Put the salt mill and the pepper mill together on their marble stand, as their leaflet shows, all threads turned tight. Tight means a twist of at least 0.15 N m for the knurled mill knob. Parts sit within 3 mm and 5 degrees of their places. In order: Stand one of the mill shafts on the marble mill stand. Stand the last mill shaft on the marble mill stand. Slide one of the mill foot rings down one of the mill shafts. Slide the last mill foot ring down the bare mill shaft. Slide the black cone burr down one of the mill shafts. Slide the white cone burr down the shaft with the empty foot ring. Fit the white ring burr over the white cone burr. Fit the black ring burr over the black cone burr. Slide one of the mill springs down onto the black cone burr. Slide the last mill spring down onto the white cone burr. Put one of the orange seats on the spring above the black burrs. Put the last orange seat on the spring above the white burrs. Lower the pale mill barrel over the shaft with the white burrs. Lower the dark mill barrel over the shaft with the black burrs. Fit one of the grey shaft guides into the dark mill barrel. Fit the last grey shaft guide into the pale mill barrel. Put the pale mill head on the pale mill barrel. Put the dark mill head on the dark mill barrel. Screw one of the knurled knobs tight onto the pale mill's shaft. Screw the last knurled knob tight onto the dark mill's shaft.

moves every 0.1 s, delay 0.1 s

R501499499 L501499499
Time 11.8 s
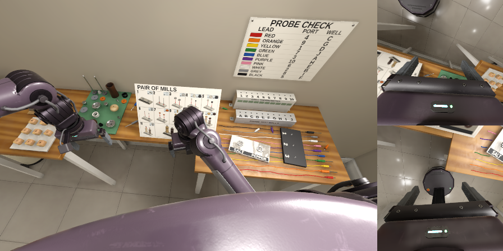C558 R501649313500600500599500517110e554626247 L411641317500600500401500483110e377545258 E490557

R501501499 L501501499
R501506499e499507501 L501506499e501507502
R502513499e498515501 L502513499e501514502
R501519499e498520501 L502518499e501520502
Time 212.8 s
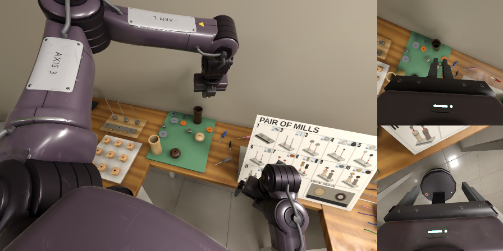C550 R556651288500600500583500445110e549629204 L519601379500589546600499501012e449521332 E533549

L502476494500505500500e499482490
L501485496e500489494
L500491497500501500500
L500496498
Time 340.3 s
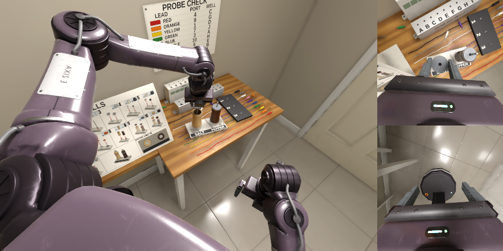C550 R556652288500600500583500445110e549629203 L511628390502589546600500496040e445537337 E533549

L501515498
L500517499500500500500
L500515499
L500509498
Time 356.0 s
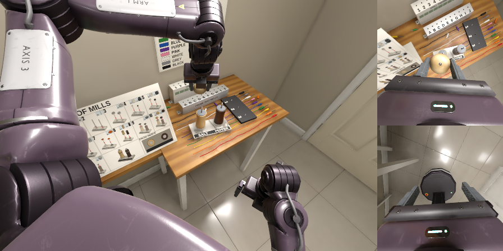C550 R556652288500600500583500445110e549629204 L512600378502589545600500495051e442522331 E533549

L507542502
L506538502
L505531501e508519508
L503522500e505516506
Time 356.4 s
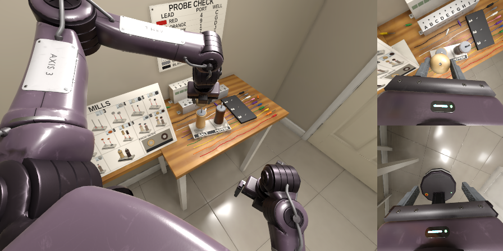C550 R556652288500600500583500445110e549629203 L515618380502589545600500495051e446530335 E533549

L502514499501501500500
L502507499
L501504499
hold
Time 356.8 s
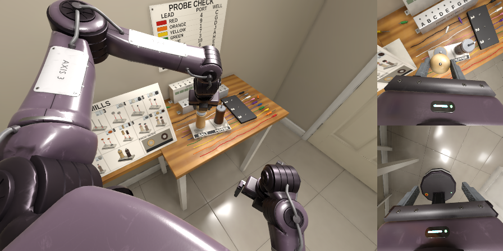C550 R556652288500600500583500445110e549629203 L516624380503589546600500494051e447533336 E533549

hold
hold
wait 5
L500499499
L501500501
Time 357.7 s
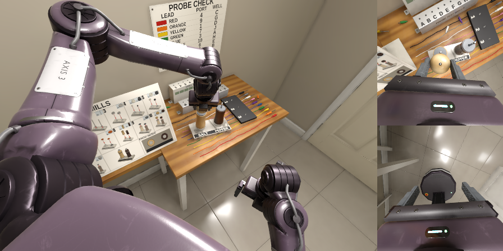C550 R556652288500600500583500445110e549629203 L515625380503589546600500494051e447533336 E533549

L501500503
L501500504
L500500504
L500500504
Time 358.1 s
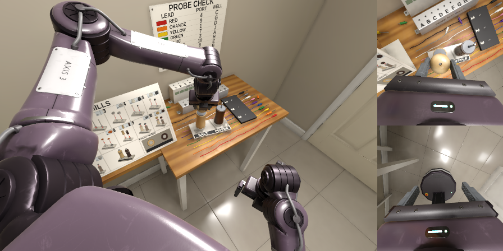C550 R556652288500600500583500445110e549629203 L516625382503589546600500494051e448533336 E533549

L501499504
L501500503
L501500504
L500500504
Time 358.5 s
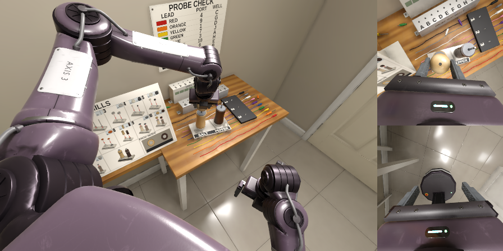C550 R556652288500600500583500445110e549629203 L516626385503589546600500494051e449534336 E533549

L500500504e500508502
L500500504e499509502
L500500504e501507502
L501500503
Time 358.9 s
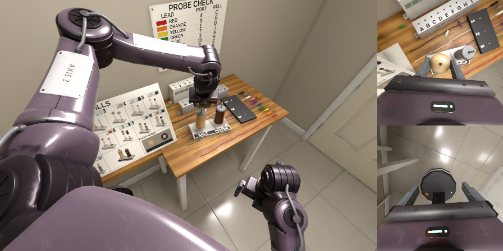C550 R556652288500600500583500445110e549628203 L516626387503589546600500494051e448536337 E533549

L501502502500500500500
L501503500
L501504499
L500504499
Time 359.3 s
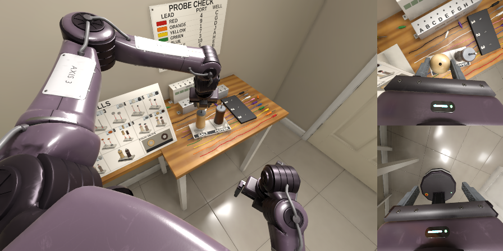C550 R556652288500600500583500445110e549629203 L516628389503589545600500494051e449538337 E533549

hold
hold
L500499498
hold
hold
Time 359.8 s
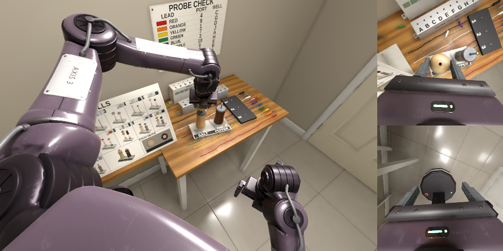C550 R556652288500600500583500445110e549629203 L516629389503589545600500494051e449538338 E533549

L500504499
L500510499
L500513498
L500513498
